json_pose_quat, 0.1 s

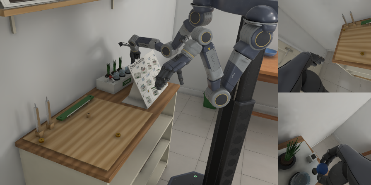R 268 -754 143, 0 1 -100, -43 -90 -1, 25, tips 15 26 124, 24 67 125, 7 67 125, -10 42 58, -22 41 52. L 428 145 385, 0 0 -100, -100 0 0, 96, tips 15 12 123, 21 -106 124, 4 -106 125, -13 -107 122, -28 -104 102. Base. Camera 924 1025 835, -34 -83 -45, -93 35 5
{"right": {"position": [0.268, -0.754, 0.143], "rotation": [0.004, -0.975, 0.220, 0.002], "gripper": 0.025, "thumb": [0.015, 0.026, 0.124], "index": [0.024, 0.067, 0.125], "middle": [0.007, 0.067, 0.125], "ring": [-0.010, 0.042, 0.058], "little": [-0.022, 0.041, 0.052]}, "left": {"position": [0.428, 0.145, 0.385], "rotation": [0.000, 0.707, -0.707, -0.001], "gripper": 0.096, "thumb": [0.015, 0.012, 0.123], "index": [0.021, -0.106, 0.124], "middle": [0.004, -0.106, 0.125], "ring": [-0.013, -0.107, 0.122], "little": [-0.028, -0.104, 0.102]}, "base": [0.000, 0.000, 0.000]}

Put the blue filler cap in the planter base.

{"right": {"position": [0.262, -0.760, 0.116], "rotation": [0.000, -0.970, 0.241, 0.001], "gripper": 0.011, "thumb": [0.016, 0.033, 0.123], "index": [0.024, 0.064, 0.125], "middle": [0.007, 0.065, 0.124], "ring": [-0.010, 0.042, 0.057]}}
